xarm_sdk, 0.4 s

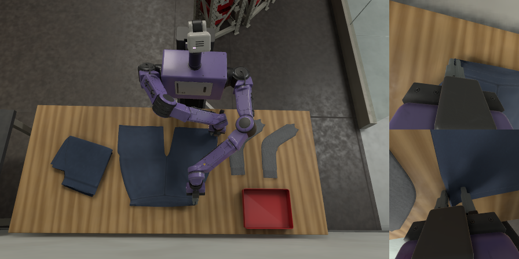R 299 146 815, 0 0 -100, -8 -100 0, 34. L 706 32 866, 59 2 -81, 5 -100 0, 3. Base. Camera 788 -20 2274, -33 3 -94, -3 100 4
right.set_servo_cartesian([298.9, 146.2, 814.8, -180.0, 0.1, -4.5])
right.set_gripper_position(305)
left.set_servo_cartesian([705.7, 32.1, 865.5, 179.7, -35.9, 2.8])
left.set_gripper_position(28)
base.move(0.0, 0.0, 0.0)

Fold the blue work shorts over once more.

right.set_servo_cartesian([298.3, 137.8, 814.6, -180.0, 0.1, -4.5])
right.set_gripper_position(189)
left.set_servo_cartesian([705.8, 32.0, 865.6, 179.7, -35.9, 2.8])
left.set_gripper_position(0)
